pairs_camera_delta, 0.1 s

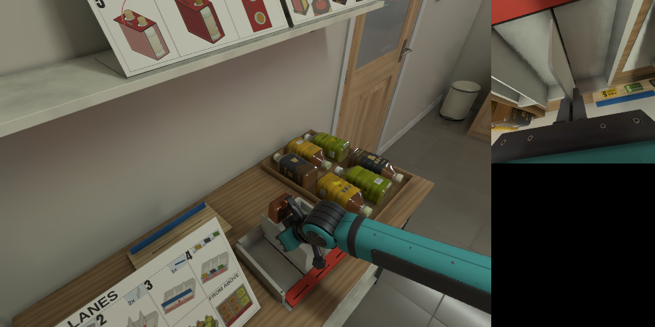R 109 217 773, -31 37 88, -78 44 -46, 2. Camera 769, -7 -77 -63

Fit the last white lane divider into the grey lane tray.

position x=+2 y=+20 z=+16 rotation rx=-0.1 ry=-0.1 rz=+0.0 grip=-2
